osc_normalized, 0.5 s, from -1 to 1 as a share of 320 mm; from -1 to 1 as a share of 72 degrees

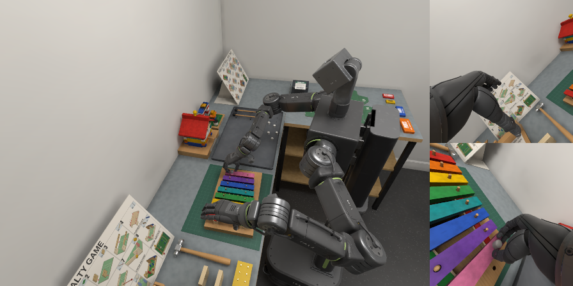R 454 103 865, 0 -1 -100, 88 47 -1, 23, tips 10 22 104, 18 58 105, 4 57 105, -9 36 47, -19 35 43. L 280 552 1179, 35 0 -94, -94 0 -35, 81, tips 13 10 103, 18 -89 104, 3 -90 105, -11 -90 102, -24 -88 86. Base. Camera 65 919 1845, 38 -65 -66, -89 -45 -7

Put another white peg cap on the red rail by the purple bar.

[0.019, -0.086, 0.092, -0.001, 0.001, -0.046, 0.35, 0.006, -0.005, 0.000, 0.005, 0.005, 0.000, 0.006, 0.004, 0.000, 0.004, -0.010, 0.026, 0.002, -0.009, 0.022, 0.000, 0.001, 0.000, 0.000, 0.000, 0.000, -1.00, 0.000, 0.000, 0.000, 0.000, 0.000, 0.000, 0.000, 0.000, 0.000, 0.000, 0.000, 0.000, 0.000, 0.000, 0.000, 0.000, 0.000, 0.000]
